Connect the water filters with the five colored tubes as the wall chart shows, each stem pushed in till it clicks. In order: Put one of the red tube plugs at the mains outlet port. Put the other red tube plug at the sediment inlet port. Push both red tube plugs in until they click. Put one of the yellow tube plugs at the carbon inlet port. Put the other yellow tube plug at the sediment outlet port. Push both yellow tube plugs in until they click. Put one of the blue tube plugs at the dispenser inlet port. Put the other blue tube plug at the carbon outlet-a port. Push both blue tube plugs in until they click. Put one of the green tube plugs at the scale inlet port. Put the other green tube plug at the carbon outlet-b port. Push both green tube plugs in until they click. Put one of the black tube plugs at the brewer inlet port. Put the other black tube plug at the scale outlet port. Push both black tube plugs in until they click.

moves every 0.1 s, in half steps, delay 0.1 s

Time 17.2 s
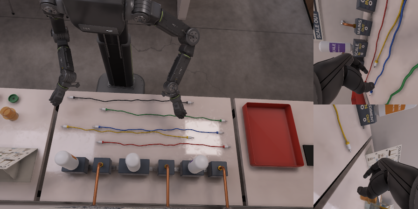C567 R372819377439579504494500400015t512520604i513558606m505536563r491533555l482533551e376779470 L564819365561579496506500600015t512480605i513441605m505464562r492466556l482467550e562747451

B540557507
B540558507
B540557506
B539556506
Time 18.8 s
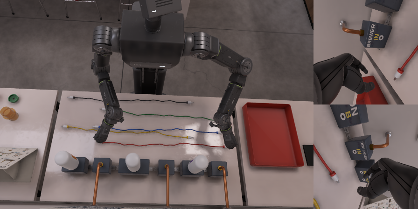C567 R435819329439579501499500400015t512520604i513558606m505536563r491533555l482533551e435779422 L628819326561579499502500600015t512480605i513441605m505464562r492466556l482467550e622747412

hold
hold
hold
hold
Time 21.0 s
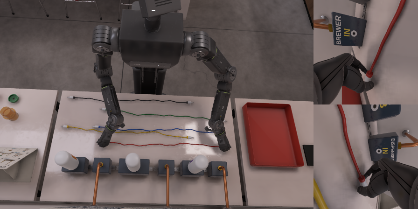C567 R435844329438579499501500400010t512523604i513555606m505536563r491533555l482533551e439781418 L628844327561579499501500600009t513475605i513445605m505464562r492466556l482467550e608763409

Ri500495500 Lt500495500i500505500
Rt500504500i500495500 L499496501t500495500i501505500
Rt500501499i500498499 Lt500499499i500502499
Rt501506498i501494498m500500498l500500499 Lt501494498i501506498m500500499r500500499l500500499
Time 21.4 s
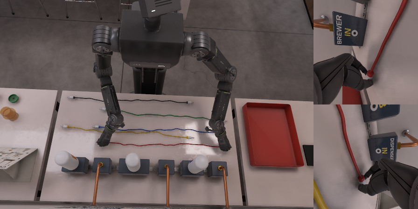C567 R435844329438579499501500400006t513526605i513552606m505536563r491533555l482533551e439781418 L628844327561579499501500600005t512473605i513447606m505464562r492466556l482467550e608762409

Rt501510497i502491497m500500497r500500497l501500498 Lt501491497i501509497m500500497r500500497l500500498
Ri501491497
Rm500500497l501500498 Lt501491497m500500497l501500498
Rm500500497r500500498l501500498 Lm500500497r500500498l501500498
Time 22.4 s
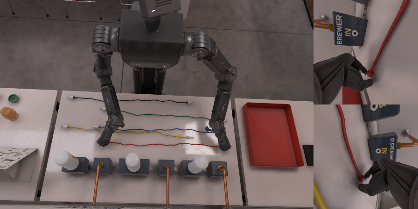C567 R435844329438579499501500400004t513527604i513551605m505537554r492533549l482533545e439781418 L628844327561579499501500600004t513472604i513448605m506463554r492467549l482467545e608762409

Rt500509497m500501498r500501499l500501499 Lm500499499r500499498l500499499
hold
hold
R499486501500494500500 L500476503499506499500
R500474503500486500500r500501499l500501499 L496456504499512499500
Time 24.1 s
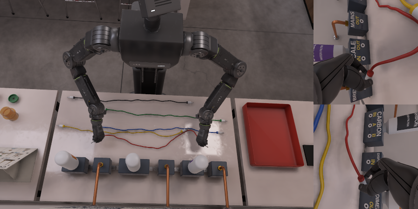C567 R428831328455578458568500427005t512527604i513551605m505538553r492536547l482535543e398759420 L586830327545579458568500573004t513472604i513448605m506462552r491465547l482465543e617753412

R463488500501452499500 L390492504500548500500
R463490500501452499500 L391492503500548500500
R463494498500454500500 L391492503501548501500
R465502496500454500500 L391492503501548501500
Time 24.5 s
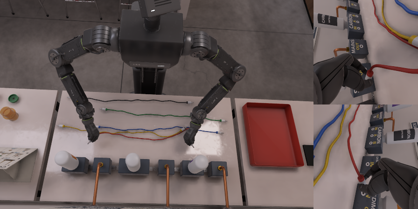C567 R422829328469579446586500450005t512527604i513551605m505538553r492536547l482535543e387747413 L566829327532578446586499551004t513472604i513448605m506462552r491465547l482465543e616754405

R467510493500454500500 L391492503501548501500
R470516493500454500500 L393494501500548503500
R470520493500454500500 L400506497500548503500
R472520495501454499500 L409520493501546501500
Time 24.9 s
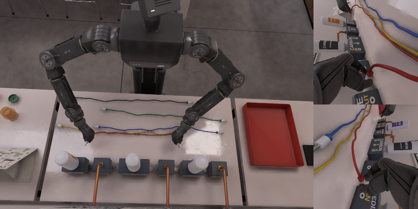C567 R418831326485578439597500476005t512527604i513551605m505538553r492536547l482535543e384742404 L546828327515579440597500524004t513472604i513448605m506462552r491465547l482465543e613755394

R477518495503462500500 L429530490500540500500
R483514495501472501500 L450530488500530500500
R491508497501484501500 L474522492500518500500
hold
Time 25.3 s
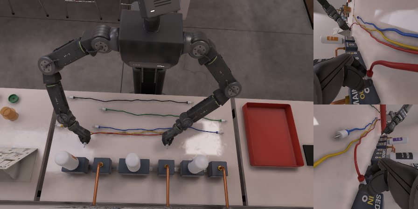C567 R414834325499579438600500498005t512527604i513551605m505538553r492536547l482535543e386742398 L533833325502578438600499502004t513472604i513448605m506462552r491465547l482465543e608757384

R500498503
hold
hold
hold
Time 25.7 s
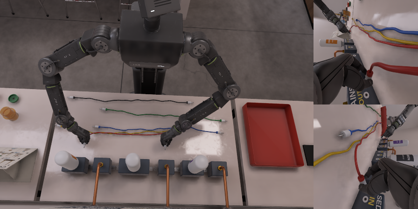C567 R414834325500579438600500499005t512527604i513551605m505538553r492536547l482535543e386742398 L533834325500579438600500500004t513472604i513448605m506462552r491465547l482465543e608756383

hold
hold
R504498501 L503500500
hold
hold
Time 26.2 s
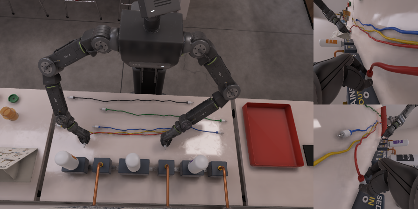C567 R414834325500579438600500499005t512527604i513551605m505538553r492536547l482535543e386742398 L533834324500579438600500500004t513472604i513448605m506462552r491465547l482465543e608756383

hold
R500502483500498500500 L503504483496502501500
R498506462 L502510463492502500500
R498512445 L504514445492502500500
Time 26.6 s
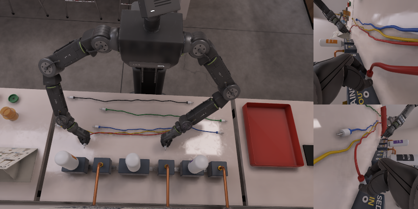C567 R414835322500579439600500500005t512527604i513551605m505538553r492536547l482535543e387744396 L533835322499577437600500499004t513472604i513448605m506462552r491465547l482465543e607757382

R498514439 L503516439
R499508449 L502510446
R500502460 L502504460
R500498475 L503498475
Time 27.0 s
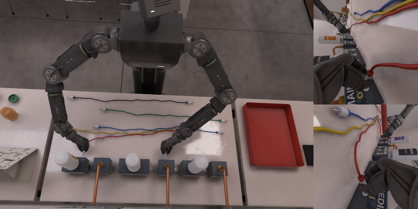C567 R413837312501579439600500500005t512527604i513551605m505538553r492536547l482535543e392748388 L533837312499576435600500498004t513472604i513448605m506462552r491465547l482465543e602757376

R500498483 L501498484
R501498487 L501498487
R500498489 L500498489
R501498493 L500498492
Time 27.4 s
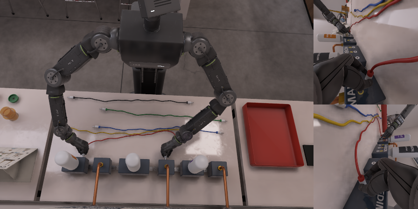C567 R413837309500579439600500500005t512527604i513551605m505538553r492536547l482535543e393748386 L533837309499576435600500498004t513472604i513448605m506462552r491465547l482465543e601756373

hold
hold
hold
R500498500t501511497i502489496 L501500501t500489497i502512496m500500501r500499500
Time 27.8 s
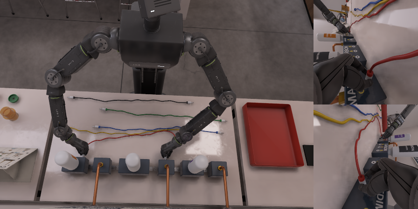C567 R413837309500579439600500500005t513527604i513551605m505538553r492536547l482535543e393748386 L533837308499576435600500499004t513472604i513448605m506462552r491465547l482465543e601756372

R501500499t502519493i504481492m500500501r499500501 L501500499t501481493i503519492r500499501l500500501
R500500497t503525489i505475488 Lt503475490i505525488
R501500496 L501500496t503475489
R503498491m500500499r500501499 L503500491r500500499l500500499
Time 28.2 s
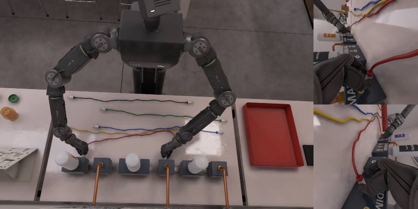C567 R413837309500579439600500500003t513528604i515550605m505538554r491536548l482535543e394749385 L533837308499576435600500499003t513472604i513449605m506462553r491464548l481465544e601756372

R503498486 L503500486
R500498480t504525489 L501498479
R498498476 L503500475
L501500482
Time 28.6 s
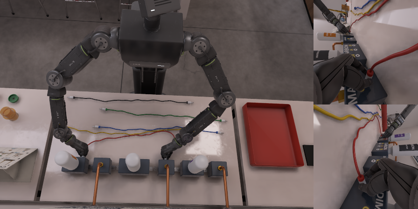C567 R413837306501579439600500501003t514528604i513550605m505538553r491536547l482535543e395750383 L533837305499576435600500498003t514471604i513449605m506462553r491464547l481465543e600755370

R500498486
hold
L503502489t500476490
R498500490
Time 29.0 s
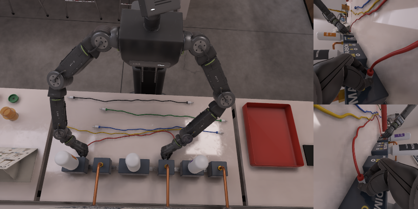C567 R413837306501579439600500501003t515528604i513550605m505538553r491536547l482535543e396750382 L533837305499576435600500498003t515471604i513449605m506462553r491464547l481465543e599755369

Rt500519492i503482492 Lt499482493i503519492
R499500496t500507498i501494498 L503502494t499494498i501507498
R500500500t500499500i500501500 L504502499t500501500i500499500
R500500503t500498500i500501500 L504502501t500501500i500499500
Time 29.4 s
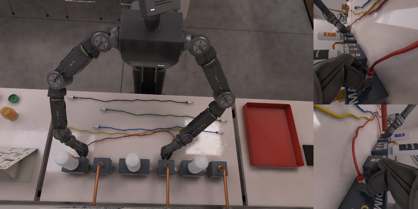C567 R413837306500579439600500500005t516527604i513552605m505538553r491536547l482535543e396749383 L533837305499576435600500498004t515472604i513448605m506462553r491464547l481465543e599755369

R500500508t500498500i500501500 L503502508t500502500i500499500
R500500520t500498500i500501500 L500502520t500502500i500499500
R500500531500500500500t500497500i500502500 L500500531t500503500i500498500
R502500541 L499500544t500502500
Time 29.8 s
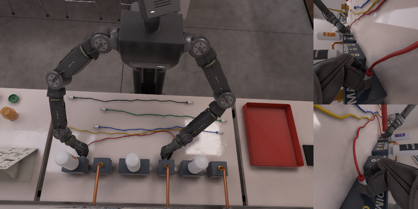C567 R413837308500579439600500500009t515524604i513554605m505538552r491536547l482535543e394749385 L534838307499576435600500499008t515475604i513445605m506462553r491464547l481465543e601756372

R503500542m500500501 L501500548t499502500i500499500m500501503r500500501l500501502
R503500534t499499500m500499503r500499502l500500501 L502502535t499502500m500501506r500501503l500501503
Rt498500500i499501500m500500505r500498503l501498503 L500500517t498502500m500501506r500503504l501501505
Rm500500505r500498506l501498504 Lm500502503r500501505l501501504
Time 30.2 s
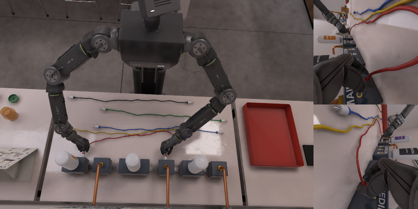C567 R413837314500579439600500500011t515523604i513555605m505537555r491535549l482534544e391748389 L534838313499576435600500499010t514477604i513444605m506464558r491466550l481466546e603758377

Rm500500503r500500504l500499502 Lm499501503l500500502
Rt499500500m500500502r500500502l500500501 Lm499500502r500500503l500500501
Rt499502500i500497500m500499504r500499503l500500503 Lt500498500i500503500m500499503r500500503l501500502
R501498501t499504500i500495500r500499503 Lt500496500i500505500
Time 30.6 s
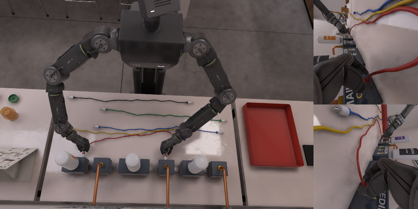C567 R413838314500579439600500500010t513523604i513555605m505537559r492534553l482533547e391748389 L533838313499576435600500499010t513477604i513445605m505464561r491466554l482467549e603758377

R500498500m500500503 Li500505500m500499501
Rt500504500i501495500 L501500499t499496500i500505500
Rt500503500 L501500496t499496500
Rt500503500i500497500 L501500490
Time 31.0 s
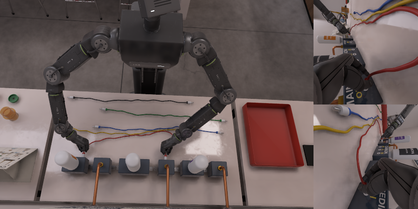C567 R413838314500579439600500500003t513528604i513549605m505537562r492534555l482533550e391748389 L534838313499576435600500499003t512472604i513451606m505464562r491466555l482467550e603758376

Rt500499500 L500498486t501500500i500502500
R501498499t501508498i502491497m500500499r500500499 L500498483t501493498i502509497m500500499r500500499l500500499
R501498496t500501500i500499500m499500500r500500501 L500498480m500500498r500500498l500500498
R501500490t500504499i501495498r500501500 L503498477m500500497
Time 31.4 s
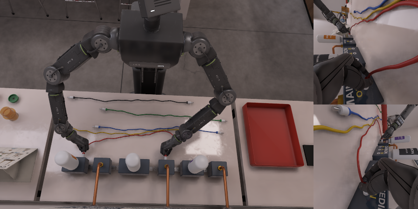C567 R413837314500579439600500500000t513530604i514547605m505537562r492534555l482533550e392748389 L533838311499576435600500498000t515471604i515454605m505463561r491466555l482467549e602757374

R501500484t501512496i502487495m500500498r500500498l501500498 L504498476i500507498r500500498l500500498
R501500479t501518493i503481492 L505500477t498491497i500508497m500500498r500500498
R501500476t501516493i503483492m501500497r500500498 L504502484t499490497i501509497m500500498r500500498l500500498
R501500473t501516494m500500497r500500498l501500498 L504500493t499489496i502510496m500500498r500499498
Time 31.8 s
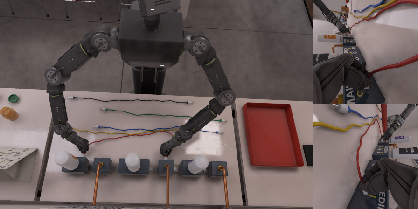C567 R413837312500579439600500500000t514531604i514545605m505537560r492534553l482533548e393749387 L533838310499576435600500498000t515471604i514455605m505463558r492466552l482467547e601757373

R502500472t500510497i501490496r500500498 L504500501t499488496i502511496m500500498l500499499
R501500476t501511496i502489495m500500497r500500498l500500498 L504502507t499487496i501512495m500500498r500499498l500499499
Rt501512496i502488495r500500498l500500498 L502502510t499486495i501513494m500500498l500499498
R500498489m500500497r500500498 Lm500500498r500500498
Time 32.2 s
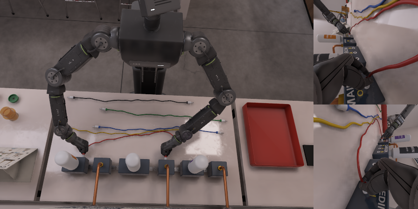C567 R413838311501580439600500501000t513531603i514545605m505537556r492534551l482533545e393749386 L533838311499576435600500498000t515468604i517456605m505463556r492465550l482466545e601757374

R499498499t501517494i503483493r500500498l500501498 Lt499492497i498508497m500500498r500499498l500499498
R500498503t502519493i504481491m500500498r500501498 L501500504t499499500i493498501
R501498504m500501498 Lt500499500i494499500m500499500l501500500
Rt501517493i503484492r500501499l500501499 Lm500500502r500501501l501501502
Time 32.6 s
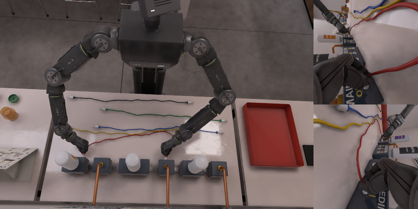C567 R413837312500579439600500500000t513531604i514545605m505537554r492534549l482534544e392748387 L534838311499576435600500499000t511469604i514456605m505463554r492464548l482465543e602757375

Rt501512496i502488495m500501498r500501498 Lt501498500m500500503r500501502
Rt500505499i501494498l500501499 Lt501499500i500502500m500500503r500501503l500501503
Rt500506499m500499500r499501499 Lt501500500i500501500m500500503r500501503
R500500500m500499501 Ll500501502
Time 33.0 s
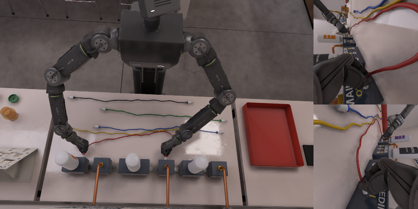C567 R413837312500579439600500500000t513530604i514546605m505538552r491535547l482535542e392748388 L533838311499576435600500499000t512469604i514455605m505463558r492466552l482466547e602757375

Rt500505498i501494498m500500502r500500501l500500501 Lm500500502r500500502
Rt500504499i501495499m500500502r500500502l500499502 Lm500500502l500500501
Rt500503499i501496499m500500502r500500502 Ll500500501
Rm500499503r500500502l501499502 L501496501r500500501
Rt500503499i500497499r500499502l501499502
Rt499502499i499498499m500500503r500499502l501499502 Li500501500m500500501l501500501
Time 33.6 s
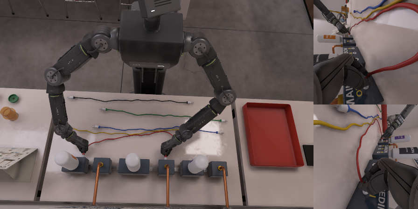C567 R413838312500579439600500500000t513530604i514545605m505537557r492535550l482533546e392748388 L534838311499576435600500499000t513469604i514455605m505463560r492466554l482467548e602757375

Rt499501500r500499502l500500502
Ri500499500m500500502r500500502l500500502
Rt500504499i501496499 Lr500500501
R501494501t500503499i501497499r500500501 L500494503t500501500i500499500
R501488504t500498500i500504500m500500502r500500501l500500501 L500486506t500505500i499494500
R502476510500502500500t499492500i499511500m500500503r500500502l500500501 L502474513500498500500t500510500i499489500m500500501l500500501
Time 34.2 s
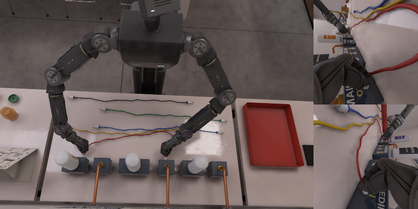C567 R413837312500579439600500500000t513530604i514546605m505537559r492534553l482533548e392748388 L534837311499576435600500499000t513469604i514454606m505463561r492466555l483467549e602757375

R500460520500506500500t499490500i498512500m500500503l500500501 L500458523500494500500t500510500i499488499r500501501
R500454531500516500500l500500501 L500456531500484500500
R503454540500528500500r500500501 L496458538501472501500i500496500e515516554
R503462542499538499500i500502500 L499466541501460501500e505530566
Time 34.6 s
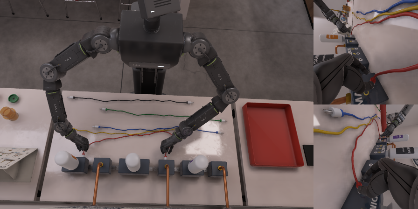C567 R413831316496579439600500494014t513521604i512558605m505537562r492534554l482533549e386741394 L533831315503576435600500505014t512479604i513442605m505463562r492467556l482467550e607756381

R501468542499542499500l501500501 L502470541499454501500
R491476541500544500500 L509476539499452501500
R481486540500544500500 L516484538499452501500
R474494539500544500500 L525492538500452500500
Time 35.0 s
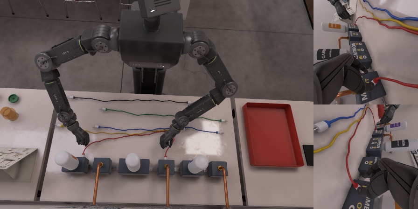C567 R412826323481579442595500468016t513520604i513559605m505537562r492534555l482533550e382737405 L534826322519577439595501531015t512480604i513441605m505463562r492467556l482467550e606763393

R467498537500544500500 L529498539500452500500
R462500536499546501500 L529500539500452500500
R459500536499546501500 L532502539500454500500
R459502536499546501500 L532502539500454500500
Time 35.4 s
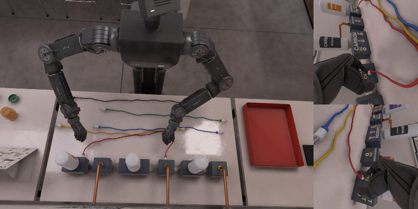C567 R406825329466579450583500444016t513520604i513559605m505537562r492534555l482533550e385742418 L540825329536577448582501557015t512480604i513441605m505463562r492467556l482467550e602767405

R461502534499546501500 L532502539500452500500e478518546
R461502534499546501500 L532502539500452500500
R461502534499546501500 L533502538500452500500
R461502534499546501500 L532502539500454500500
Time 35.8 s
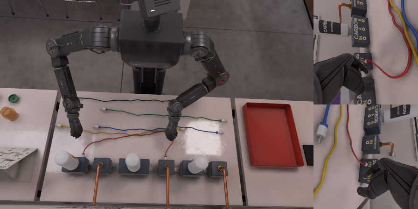C567 R398826336454579461564500423016t513520604i513559605m505537562r492534555l482533550e390747430 L546825336548578460563501578015t512480604i513441605m505463562r492467556l482467550e599770412

R462502533499546501500 L532502539500452500500
R462502533500546503500 L530502538500452500500e462516544
R462500533500546503500 L532504536500452500500e448518559
R464504532499546501500 L532506534503454500500e433520569
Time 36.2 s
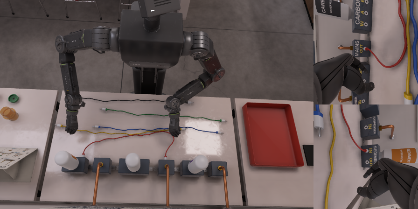C567 R390826342444579475540500409016t513520604i513559605m505537562r492534555l482533550e398752438 L552825343557578475538501593015t512480604i513441605m505463562r492467556l482467550e593772421

R465510530499544501500 L532512534503454500500e420520573
R466518529500544500500 L530518535501454499500e410518569
R466524526500544500500 L529526534500454500500e402514561
R472526520499540501500 L524526527500458500500e409510548
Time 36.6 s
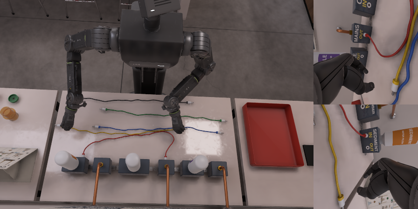C567 R383828349440579491514500401016t513520604i513559605m505537562r492534555l482533550e406759441 L557827349561579493510501599015t512480604i513441605m505463562r492467556l482467550e578775433

R480522514499532501500 L519524521500466500500e425506531
R490514507500522503500 L513516515501478499500e449504518
R497508503 L506510508501488499500
hold
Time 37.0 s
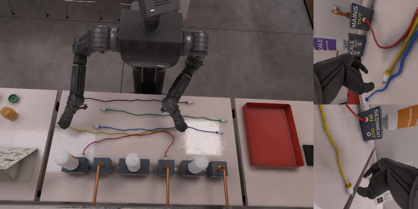C567 R379832352439579502496500400016t513520604i513559605m505537562r492534555l482533550e412764441 L561831353561579505491500600015t512480604i513441605m505463562r492467556l482467550e568776437

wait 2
R503498500
hold
L503502500
hold
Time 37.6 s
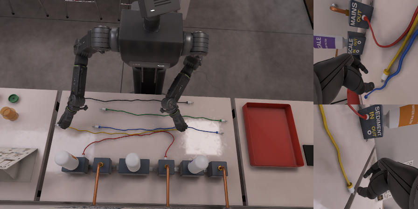C567 R379832352438579503495500400016t513520604i513559605m505537562r492534555l482533550e413764440 L561831353561579506490500599015t512480604i513441605m505463562r492467556l482467550e568776437

L503502497
L501500499
hold
hold
